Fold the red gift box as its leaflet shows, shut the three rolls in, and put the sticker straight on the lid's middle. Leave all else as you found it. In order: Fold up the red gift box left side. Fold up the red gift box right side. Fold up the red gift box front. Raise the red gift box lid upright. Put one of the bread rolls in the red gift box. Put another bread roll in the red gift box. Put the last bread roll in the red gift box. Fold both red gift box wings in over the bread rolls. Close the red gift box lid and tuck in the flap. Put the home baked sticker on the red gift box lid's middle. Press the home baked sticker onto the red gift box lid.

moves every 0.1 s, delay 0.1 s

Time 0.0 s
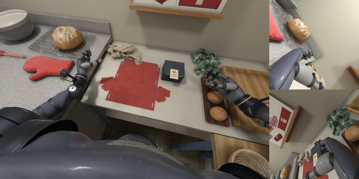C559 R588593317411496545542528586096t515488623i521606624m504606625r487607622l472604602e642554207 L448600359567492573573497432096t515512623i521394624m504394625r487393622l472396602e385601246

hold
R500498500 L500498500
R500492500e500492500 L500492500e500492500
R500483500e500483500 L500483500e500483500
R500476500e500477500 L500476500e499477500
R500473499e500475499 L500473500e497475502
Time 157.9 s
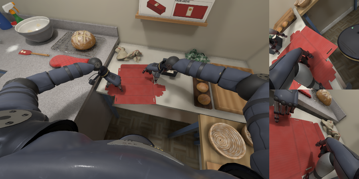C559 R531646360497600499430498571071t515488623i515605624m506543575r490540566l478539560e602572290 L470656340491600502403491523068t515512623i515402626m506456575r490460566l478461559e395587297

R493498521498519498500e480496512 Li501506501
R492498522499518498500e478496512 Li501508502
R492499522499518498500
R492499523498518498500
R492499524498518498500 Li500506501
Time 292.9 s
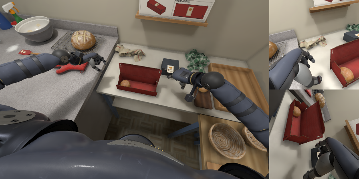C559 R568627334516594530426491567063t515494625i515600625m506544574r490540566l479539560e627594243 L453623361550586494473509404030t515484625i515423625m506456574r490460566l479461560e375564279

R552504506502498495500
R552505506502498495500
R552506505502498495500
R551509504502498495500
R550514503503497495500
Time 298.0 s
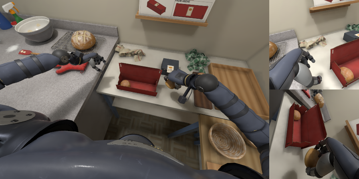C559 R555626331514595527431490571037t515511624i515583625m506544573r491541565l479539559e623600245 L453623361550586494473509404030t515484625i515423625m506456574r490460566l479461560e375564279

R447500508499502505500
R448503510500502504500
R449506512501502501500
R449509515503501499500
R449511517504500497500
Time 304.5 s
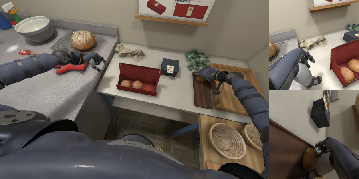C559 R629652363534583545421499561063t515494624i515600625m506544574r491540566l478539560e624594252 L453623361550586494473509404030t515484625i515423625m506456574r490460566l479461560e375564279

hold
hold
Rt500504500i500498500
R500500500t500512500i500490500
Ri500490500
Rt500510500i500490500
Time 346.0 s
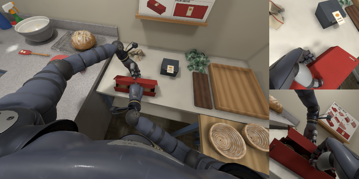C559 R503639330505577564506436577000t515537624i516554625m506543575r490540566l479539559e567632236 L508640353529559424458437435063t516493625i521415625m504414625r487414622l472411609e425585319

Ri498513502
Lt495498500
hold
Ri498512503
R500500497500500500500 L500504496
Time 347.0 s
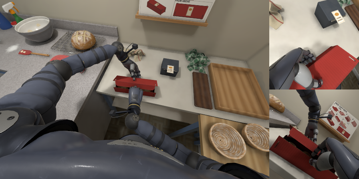C559 R502641324504579562506438578001t515537624i515562627m506543575r490540566l479539559e567632233 L508641352529560426458438434062t515492624i521415625m504414625r487414622l472411609e424585318

R499491492i499502500 Lt496498500
R500489496501500500500i500501500 L499502499502500500500
R500490500502500500500i500499500 Lt496499501
R500492503503500500500i500498500
R500495503i501495499 Lt498500500
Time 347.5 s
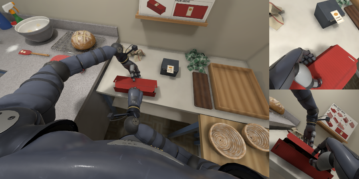C559 R502636321504578563506437578001t515537624i515563627m506543575r490540566l479539559e567633231 L507641351529563428458441431061t513491624i521415625m504414625r487414622l472411609e422585317

Ri501495499
R500499500
Lt499500500
hold
Lt500500501
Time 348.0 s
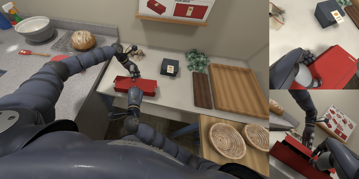C559 R502635322504577564506436577000t515537624i516557626m506543575r490540566l479539559e567633231 L507641351529563428458441431062t513491624i521415625m504414625r487414622l472411609e422585317

R500501501 Lt501500500
R501504503
R501506505 L501500499500499500500
R502507506
R501506506501499500500 Lt501500500
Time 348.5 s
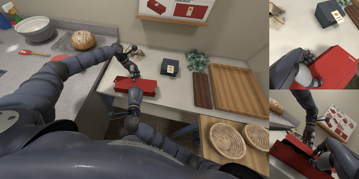C559 R502637323504577564506436577000t515537624i516557626m506543575r490540566l479539559e567632232 L507641351529563428458441431062t514492624i521415625m504414625r487414622l472411609e422585317

R501506506
R502505507
R502504507501500500500
R501504507502500499500
R501504506i499502500e502499507
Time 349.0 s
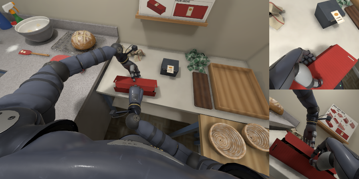C559 R503639327504576565505435575000t515537624i516555625m506543575r490540566l479539559e568632233 L507641351529563428458441431062t515492624i521415625m504414625r487414622l472411609e422585317

R501502506501500500500
R501502504501500500500i499503501 Lm500501500
Ri499505501
hold
Ri499505501
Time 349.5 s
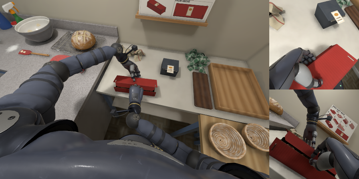C559 R503640328504574567505433574000t515537624i516555624m506543575r490540566l479539559e568632235 L507641351530563428458441431063t515492624i521415625m504414625r487414622l472411609e422585317

Ri499505502
R501501503 L500501499501500500500
R501501505i499506502
R501501505 L500501498502499499500m500502500
R501501503 L500501498503499499500i499500500
R501501502 L500502497504500499500
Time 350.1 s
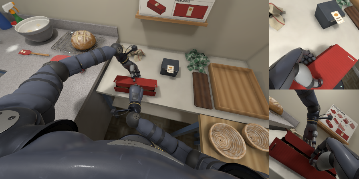C559 R503640329504574567505433574000t515537624i516555625m506543575r490540566l479539559e568632236 L507641351530564430458443430063t515492624i521414625m504414625r487414622l472411609e421585317

R501501501i498507502 L500502497505500499500
R500501500i498508502 L500502497506500499500
L499503496506500500500i501500500
R500500499499499500500i498509502 L500504496506500500500
R500500499 L500504496506500499500t498500499m500500499
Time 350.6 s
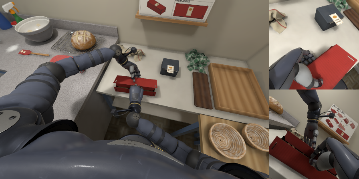C559 R503641329505574567505433574000t515537624i516555625m506543575r490540566l479539559e569632235 L507641351531570436457450425062t516492624i521414625m504415625r487414622l472411609e418585315

R500500499498500501500 L499504497506500499500
R500500499498500501500i498509502 L499503497505499499500m500499500
R500499500
L500503498502500500500t497501500
Lt497501501
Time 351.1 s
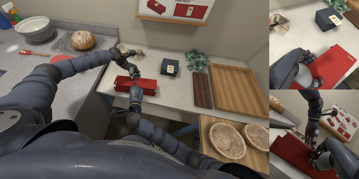C559 R503642328503577564504436576000t515537624i516556626m506543575r490540566l479539559e569632235 L507642350533575442457457421062t516491623i521414625m504414625r487414622l472411609e415585314

Ri498509501 Lt497501501i499501500
hold
hold
Lt497502500
Ri498509502
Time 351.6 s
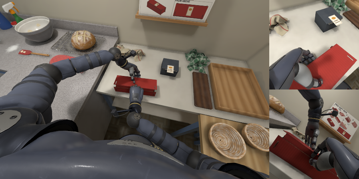C559 R503642328503577564504436577000t515537624i516556625m506543575r490540566l479539559e569632235 L507642350532575442457457420062t515491625i521414625m504414625r487414622l472411609e415585314

R500497501499501500500
R499494498495501500500
R499491497493500500500i498509503 L499503499501500500500i500501500
R500489498491499500500 L499503499502500500500
R503488502491498501500i499504501 L499503499503500499500i501501501
R507489507491497501500i499500500 L499503499503500499500i501500500
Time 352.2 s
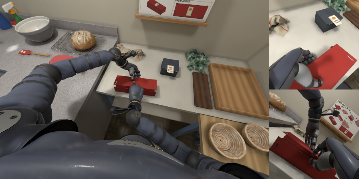C559 R503639327504582557505443582001t515537624i515563627m506543575r490540566l479539559e567632235 L507642350532576443457458420063t515492625i521414625m504414625r487414622l472411609e414585314

R512492511491495500500i501494498 L500502499504500499500
R517494514491493499500i501493498 L500502499504500500500t497499500
R521496516492492500500i501494498 L500502499503500500500
R522497517492491500500e528490521
R518497514494492500500i500499500 Lt497498499
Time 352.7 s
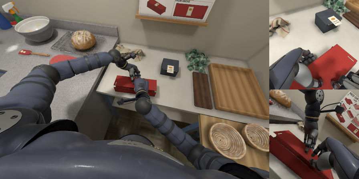C559 R510635332498590543496457590000t515537624i516558626m506543575r490540566l479539559e573630243 L508643350533578447457463418064t515494625i521415625m504414625r487414622l472411609e413586312

R510498508497496500500
R502499502
Lt498497500
Lt499497500
L499501501t499497500
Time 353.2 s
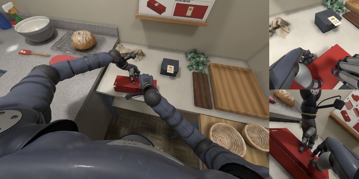C559 R515635336496593537489462592000t515537624i516557626m506543575r490540566l479539559e579627248 L508643350533579448457463418064t514493624i521415625m504414625r487414622l472411609e413586313

R500501500
R500505499 L499501501502500500500t498496501
R499508499 L500502501503500499500
R499509499 L500502500504500499500
R500508499 L500502500504500499500e496497499
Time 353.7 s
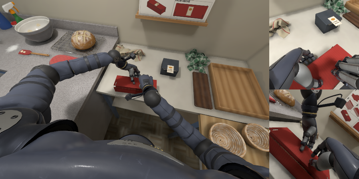C559 R515636336496593537489462592000t515537624i516557626m506543575r490540566l479539559e579627247 L507643350533579449457465417064t515493625i521415625m504414625r487414622l472411609e412586312

R500506500 L500502500505500499500t499495500
R500505500 L500502500505500500500
R500504500 L500502499504500500500
R500504500 L500502499503500499500
R500504501 L500503499503500499500t499495499
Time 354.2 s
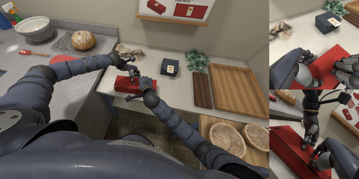C559 R515639335496593537489462592000t515537624i516557626m506543575r490540566l479539559e579628245 L507643350534583455456472415063t515492625i521415625m504414625r487414622l472411609e411585312

R500504501
hold
hold
R502494501 L497493505497500501500
R504485502501500500500t501494501i500504500 L492483508494500501500
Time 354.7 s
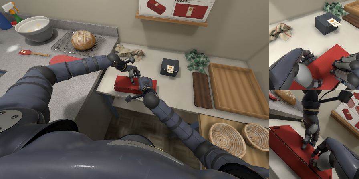C559 R514640336496593538489462592000t514538624i516557626m506543575r490540566l479539559e579628245 L507644350534584457456474414063t515492624i521415625m504414625r487414622l472411609e410585311

R512480503504500501500t501488500i499511500 L487473509494500500500t500500501
R522481502507500501500t500490500i499510500 L480471506t501503500
R533484503511501501500e530494486 L473474503502501498500t501504500
R542487505515502501500e534493479 L466481500507502497500
R545493507515505501500e528495474 L460488497512502496500
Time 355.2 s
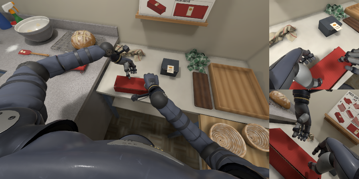C559 R524631337495588546490453588013t515527624i515566626m506543575r490540566l479539559e587626243 L498632353534581452456469416061t515491624i521415625m504414625r487414622l472411609e404579310

R544498509514508500500 L457491496515502494500
R542502510514511499500 L456493496516502494500
R540505511513513499500 L456494496516502494500
R539507511512514499500 L457495495515503494500
R538508512511513499500e487506486 L457495495515503494500
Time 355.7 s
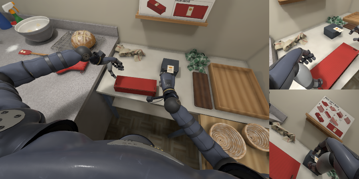C559 R547630343504574568503432573014t515526624i515567626m506543575r490540566l479539559e594626229 L476627352541587474451497413063t515492624i521415625m504414625r487414622l472412609e384571292

R531511513509511499500e488505493 L460495496515502495500
R524512514507508499500 L462496497514502495500
R518516517505506500500 L473497498510501497500
R513520520503503500500 L487499500
R507517517
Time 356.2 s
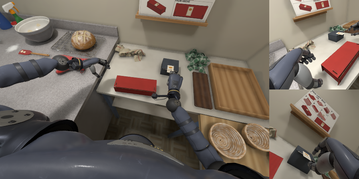C559 R563635351517563576514422561014t515526624i515567626m506543575r490540566l479539559e587629227 L456624351548588495449523417063t515492624i521415625m504414625r487414622l472411609e374560277

R503508508
hold
hold
R500500499
hold
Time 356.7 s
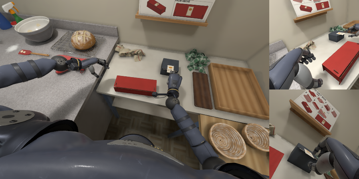C559 R565640355518562577514421560014t515526624i515567626m506543575r490540566l479539559e585629229 L456624351548588495449523417063t515492624i521415625m504414625r487414622l472411609e374560276

R501501502
R502502510
R504503517
R504502518
R504502516500501500500
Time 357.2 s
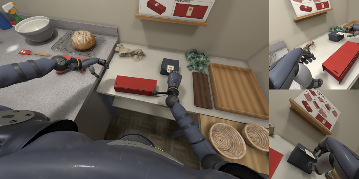C559 R566641359518562577514421560014t515526624i515567626m506543575r490540566l479539559e585629233 L456624351548588495449523417063t515492624i521415625m504414625r487414622l472411609e374560276

R504500515
R504499513
R502500507
hold
R500500500
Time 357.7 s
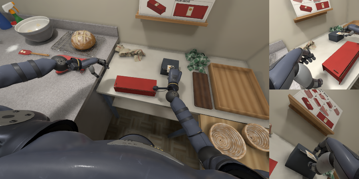C559 R567641366519562576515421560014t515526624i515567626m506543575r490540566l479539559e583628239 L456624351548588495449523417063t515492624i521415625m504414625r487414622l472411609e374560276

Rt500506500i500494500
hold
Rt500506500i500494500
Rt500505500i501494500
Rt500504500i501494500
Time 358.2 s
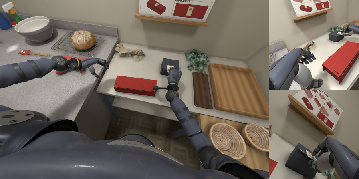C559 R567641366519562576515421560004t515532624i515561626m506543575r490540566l479539559e583628239 L456624351548588495449523417063t515492624i521415625m504414625r487414622l472411609e374560276

Rt500504500i501494500
Rt500505500i501494500
Rt500505500i500496500
Rt500506500i500499499
Rt500504499i500496499
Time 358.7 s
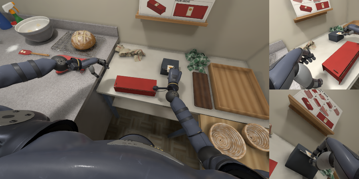C559 R567641366519562576515421560000t515538625i516555627m506543575r490540566l479539559e583628239 L456624351548588495449523417063t515492624i521415625m504414625r487414622l472411609e374560276

Rt501506498i502490497m500500499r500500499l500500499
Rt501509496i502487495m500500497r500500497l500500497
Rt501508497i502487496l501500497
Rm500500497r500500497
Rm500500497r500500497l501501498
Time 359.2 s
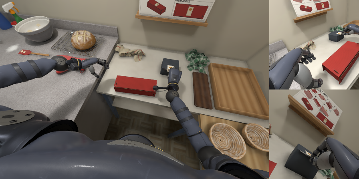C559 R567640366519561577515421560000t515541624i516554626m506543572r490540563l479539557e583628239 L456624351548588495449523417063t515492624i521415625m504414625r487414622l472411609e374560276

Rm500500497l501500498
Rm500500497r500500497l500500498
R500502499m500500497l500500498
R500498499m500500497r500501497l500500498e505498500
R500493498
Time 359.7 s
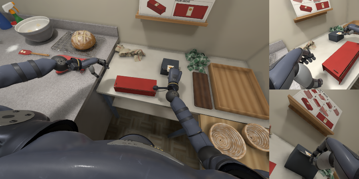C559 R567640366519561577515421560000t515540624i516553626m506544567r490540559l479540554e583628239 L456624351548588495449523417063t515492624i521415625m504414625r487414622l472411609e374560276

R499486496m500500497r500501498l500501498
R497479493
R493474490i501492497m500501498r499501498
R488473487
R478477485501500501500m500501499r499501499l500501499
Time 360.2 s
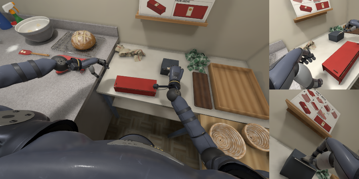C559 R565631363519562576515421560000t515540624i517550625m506544563r490542556l478541551e586628238 L456624351548588495449523417063t515492624i521415625m504414625r487414622l472411609e374560276

R468483484e488505495
R459490483501500502500e480507496
R454495483501500502500e481505500
R451498484501500502500e481504502
R452499484502500502500e476505500
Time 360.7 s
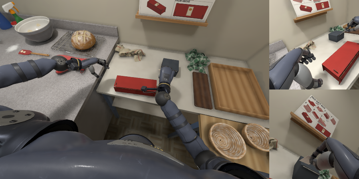C559 R546624354517561577517421559000t515539624i517550625m506545563r489542556l478542551e579630236 L456624351548588495449523417063t515492624i521415625m504414625r487414622l472411609e374560276

R452499484501500502500e469506497
R451499483501499502500e467504496
R451498483501499502500e467502496
R453500484501500502500e468501497
R458503486501500502500e476500502
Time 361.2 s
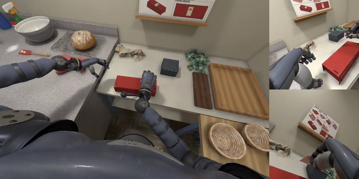C559 R519623345514560579520420557000t515539624i517550625m506545563r489542556l478542551e563632235 L456624351548588495449523417063t515492624i521415625m504414625r487414622l472411609e374560276

R466508489501500502500e489499509
R477516493e501498513
R488520496t501509497i501494498r500501500e506498512
R496514498e506499506
R499505499
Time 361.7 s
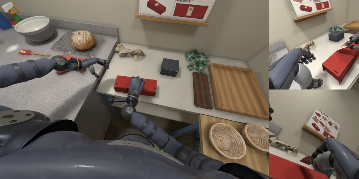C559 R506630340514559580522420556000t515539624i517550625m506545563r490543556l478542551e558632239 L456624351548588495449523417063t515492624i521415625m504414625r487414622l472411609e374560276

hold
hold
R500505500
R500509499
R500511498
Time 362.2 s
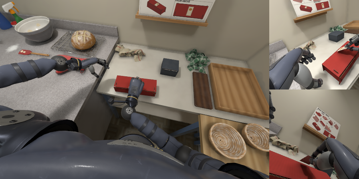C559 R506632340514559579522420556000t515539624i517550625m506545563r490543556l478542551e558631239 L456624351548588495449523417063t515492624i521415625m504414625r487414622l472411609e374560276

R499510497
R499509495
R499509494
R500510495
R500509497499499500500t501506498i501496499
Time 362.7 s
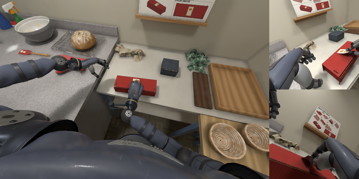C559 R505637338513559579522420556000t515539624i517550625m506545563r490543556l478542551e559632237 L456624351548588495449523417063t515492624i521415625m504414625r487414622l472411609e374560276

R501504500492498499500t500502500i500499500
R501499504485496499500t500499500i500501500
R501496506483495499500t500497500i500502500
R501497506482495499500t500496500i499503501e499498509
R501497506482496499500t500496500i499506502e502496518
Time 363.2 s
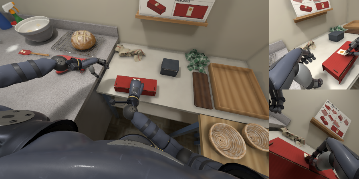C559 R505639339510574566517433572000t515537624i517550625m506545563r490543556l478542551e558632237 L456624351548588495449523417063t515492624i521415625m504414625r487414622l472411609e374560276

R501498506482496500500t500492500i498516502m500499505r500498503l500499504e504494525
R501499505481498502500t500491500i499511501m500498507r500497504l500499503e506492530
R501500504481499503500t500492500i499505499m500499508r500499505l501498505e507489534
R500500504481499503500r500500503l500500503e507487536
R500501504480499503500i500498499m500501503r500500502l500501503e507485536
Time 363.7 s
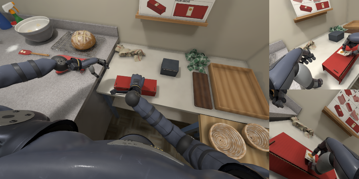C559 R506639340506592538514461591010t515527624i515562626m506543571r490541561l478540555e561628250 L456624351548588495449523417063t515492624i521415625m504414625r487414622l472411609e374560276

R500501503480500503500m500500502r500500502l500500502e506482536
R500501503481500503500m500500502r500500502e506481534
R501502504481500503500t500501500r500500502e506480532
R501502504481500503500m500500501r500500502l501500501e506478531
R501502504481500503500t500502500r500500502e505477530
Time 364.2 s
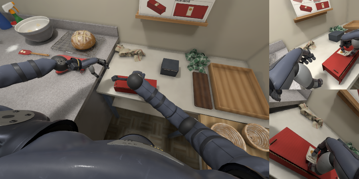C559 R506640341501600504515496599011t515526624i516560626m507543574r490541564l478540558e564619268 L456624351548588495449523417063t515492624i521415625m504414625r487414622l472411609e374560276

R500502503482500503500t500504499i500496499l501499501e504478526
R500502501488500502500t500508499i501492498m500500498r500500499l500499499
Rt500508498i501492497m500500497r500500497l500500497
Ri501494498m500500497l501500497
R501502500t501504499i500497499m500500497r500500497l501501498
